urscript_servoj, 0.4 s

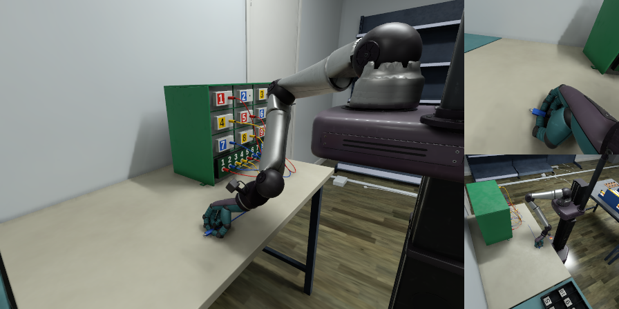R joints 26 104 35 115 -11 -65 -16, 398 201 -4, 11 51 -85, 98 -17 3, 3, tips 19 33 106, 18 59 108, 7 43 74, -10 41 66, -21 39 60. Torso joints 867. Base. Camera -9 576 418, 61 -73 -31, -77 -63 -3
servoj([0.4562, 1.8099, 0.6069, 2.0094, -0.1872, -1.1324, -0.2800])
rq_move(246)
set_thumb([0.019, 0.033, 0.106])
set_index([0.018, 0.059, 0.108])
set_middle([0.007, 0.043, 0.074])
set_ring([-0.010, 0.041, 0.066])
set_little([-0.021, 0.039, 0.060])
set_torso([0.867])
set_base([0.000, 0.000, 0.0000])

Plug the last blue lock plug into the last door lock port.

servoj([0.4542, 1.8159, 0.6047, 2.0013, -0.1896, -1.1326, -0.2791])
rq_move(255)
set_thumb([0.018, 0.039, 0.103])
set_index([0.020, 0.051, 0.104])
set_middle([0.007, 0.043, 0.071])
set_ring([-0.010, 0.041, 0.063])
set_little([-0.021, 0.039, 0.056])
